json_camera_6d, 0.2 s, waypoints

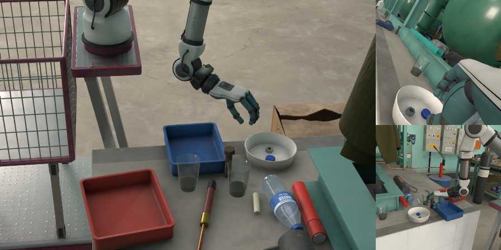R 178 -20 1872, 40 85 33, 78 -14 -61, 33, tips 15 23 124, 21 71 125, 4 71 125, -12 72 122. Camera 1102, 2 -84 -54
{"arm": {"position": [0.178, -0.020, 1.872], "rotation": [0.473, -0.504, 0.723, 0.783, -0.137, -0.607], "gripper": 0.033, "thumb": [0.015, 0.023, 0.124], "index": [0.021, 0.071, 0.125], "middle": [0.004, 0.071, 0.125], "ring": [-0.012, 0.072, 0.122]}}

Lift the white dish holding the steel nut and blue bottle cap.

{"arm": {"position": [0.176, -0.004, 1.889], "rotation": [0.442, -0.481, 0.757, 0.809, -0.151, -0.568], "gripper": 0.033, "thumb": [0.015, 0.022, 0.124], "index": [0.021, 0.071, 0.125], "middle": [0.004, 0.071, 0.125], "ring": [-0.012, 0.072, 0.122]}}
